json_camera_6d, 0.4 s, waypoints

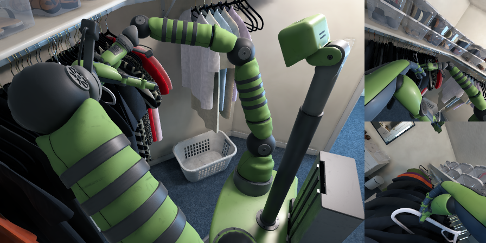R -291 -132 813, -54 72 44, -32 30 -90, 1, tips 14 33 146, 23 48 144, 6 51 144. L -117 -92 491, 50 -8 86, 83 32 -45, 118, tips 15 27 141, 23 -110 144, 6 -110 144. Camera 1948, -5 -75 -66
{"right": {"position": [-0.291, -0.132, 0.813], "rotation": [0.774, 0.629, -0.067, -0.323, 0.302, -0.897], "gripper": 0.001, "thumb": [0.014, 0.033, 0.146], "index": [0.023, 0.048, 0.144], "middle": [0.006, 0.051, 0.144]}, "left": {"position": [-0.117, -0.092, 0.491], "rotation": [0.234, -0.945, -0.229, 0.833, 0.316, -0.455], "gripper": 0.118, "thumb": [0.015, 0.027, 0.141], "index": [0.023, -0.110, 0.144], "middle": [0.006, -0.110, 0.144]}}

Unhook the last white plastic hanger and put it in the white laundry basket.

{"right": {"position": [-0.139, -0.105, 0.753], "rotation": [0.767, 0.631, -0.116, -0.380, 0.301, -0.875], "gripper": 0.000, "thumb": [0.016, 0.056, 0.143], "index": [0.020, 0.035, 0.138], "middle": [0.006, 0.042, 0.140]}, "left": {"position": [-0.115, -0.092, 0.490], "rotation": [0.235, -0.945, -0.228, 0.833, 0.317, -0.453], "gripper": 0.118, "thumb": [0.015, 0.027, 0.141], "index": [0.023, -0.110, 0.144], "middle": [0.006, -0.110, 0.144]}}
